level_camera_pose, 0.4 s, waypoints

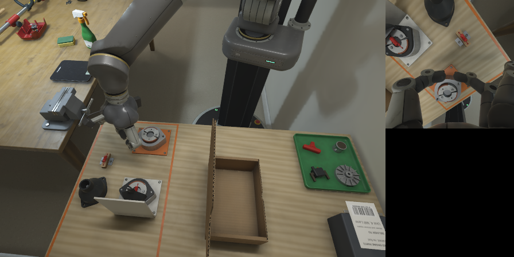R -222 575 357, -9 98 -16, -66 6 75, 15, tips 0 -21 157, 30 122 160, 0 18 159, -30 122 159. Camera 1522, -1 82 58, 100 1 0
R445644339491598484434506575015t500500500i500500500m500500500r500500500

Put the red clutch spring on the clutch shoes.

R431647335495599491406498535018t500498501i500503497m500502502r500502498
